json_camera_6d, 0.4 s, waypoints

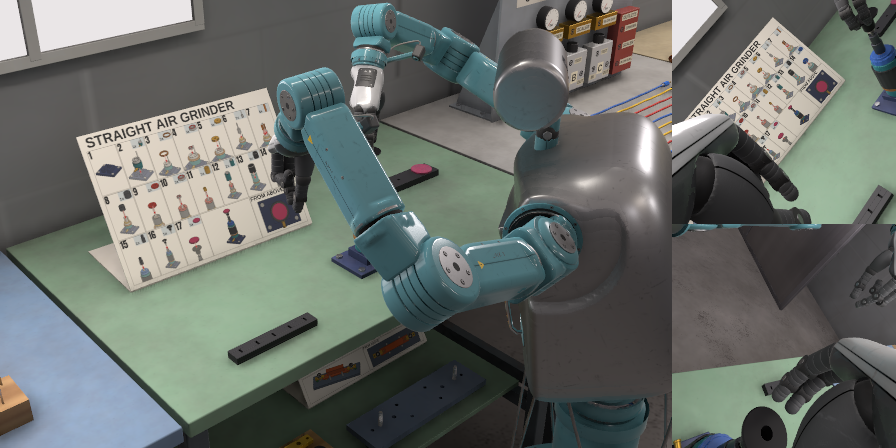R 60 -148 1549, 1 88 48, -26 46 -85, 50, tips 15 14 124, 24 80 125, 6 80 125. L -62 -36 1258, 1 88 47, 43 42 -79, 3, tips 15 -34 124, 16 -60 126, 6 -44 74. Base. Camera 861, -1 -88 -48
{"right": {"position": [0.060, -0.148, 1.549], "rotation": [0.966, 0.117, -0.231, -0.259, 0.465, -0.847], "gripper": 0.050, "thumb": [0.015, 0.014, 0.124], "index": [0.024, 0.080, 0.125], "middle": [0.006, 0.080, 0.125]}, "left": {"position": [-0.062, -0.036, 1.258], "rotation": [0.901, -0.212, 0.379, 0.434, 0.425, -0.794], "gripper": 0.003, "thumb": [0.015, -0.034, 0.124], "index": [0.016, -0.060, 0.126], "middle": [0.006, -0.044, 0.074]}, "base": [0.000, 0.000, 0.000]}

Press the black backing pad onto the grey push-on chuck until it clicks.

{"right": {"position": [0.059, -0.149, 1.549], "rotation": [0.966, 0.119, -0.231, -0.260, 0.470, -0.844], "gripper": 0.031, "thumb": [0.016, 0.026, 0.124], "index": [0.024, 0.069, 0.125], "middle": [0.006, 0.069, 0.125]}, "left": {"position": [-0.063, -0.036, 1.259], "rotation": [0.901, -0.212, 0.379, 0.434, 0.425, -0.794], "gripper": 0.004, "thumb": [0.016, -0.034, 0.124], "index": [0.016, -0.060, 0.126], "middle": [0.006, -0.044, 0.074]}, "base": [0.000, 0.000, 0.000]}
